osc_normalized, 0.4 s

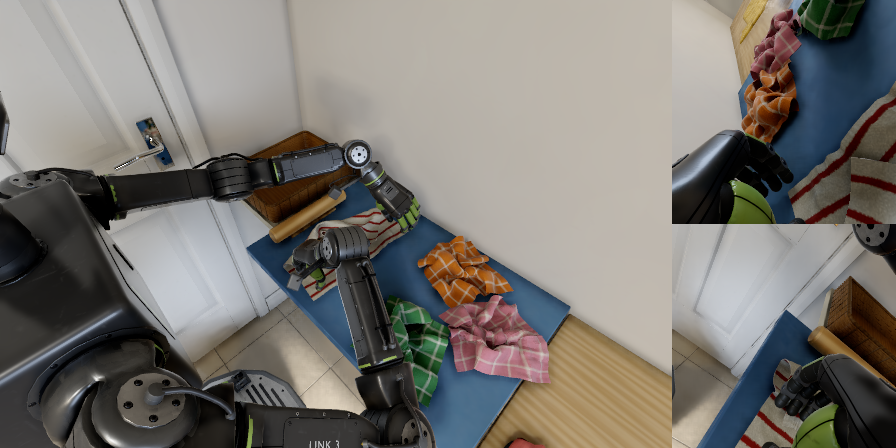R 378 -24 35, 0 0 -100, -1 100 0, 34, tips 15 22 124, 21 71 125, 4 71 125, -13 72 122, -28 74 109. L 656 -41 32, 31 -3 -95, 1 100 -3, 34, tips 15 -22 124, 21 -71 125, 4 -71 125, -13 -72 122, -27 -74 109. Base. Camera 148 -406 669, 44 54 -72, 74 -67 -4

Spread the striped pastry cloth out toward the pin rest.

[0.000, 0.000, -0.060, 0.000, 0.000, 0.000, 0.29, 0.000, 0.000, 0.000, 0.000, 0.000, 0.000, 0.000, 0.000, 0.000, 0.000, 0.000, 0.000, 0.000, 0.000, 0.000, -0.003, -0.005, -0.040, 0.000, 0.000, 0.000, 0.30, 0.000, 0.000, 0.000, 0.000, 0.000, 0.000, 0.000, 0.000, 0.000, 0.000, 0.000, 0.000, 0.000, 0.000, 0.000, 0.000, 0.000, 0.000]
